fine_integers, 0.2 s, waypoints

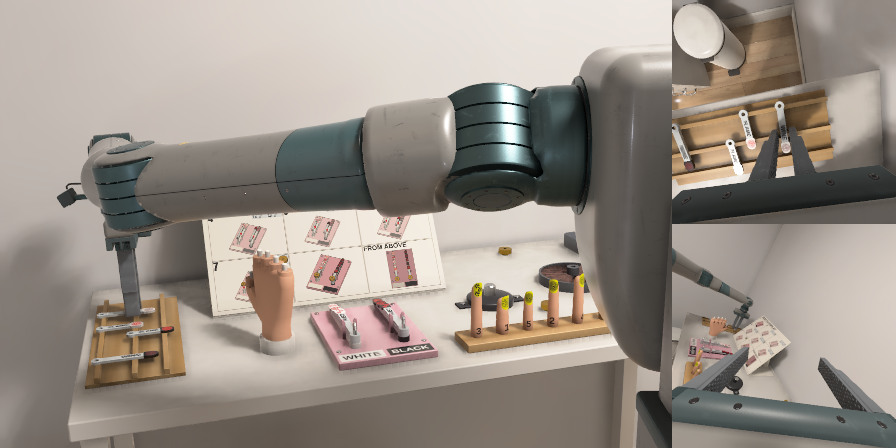R 546 -80 342, 35 94 -7, 87 -29 40, 128. L 487 801 28, 0 -1 -100, 96 28 0, 20. Camera -738 311 498, 96 11 -26, 10 -99 -4
54565,-7952,34243,-13588,-14344,-16903,12800,48677,80062,2844,18830,25071,-122,2004

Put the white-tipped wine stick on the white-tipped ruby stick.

54565,-7952,34236,-13575,-14336,-16923,12800,48719,80072,2880,18839,25081,-10,4
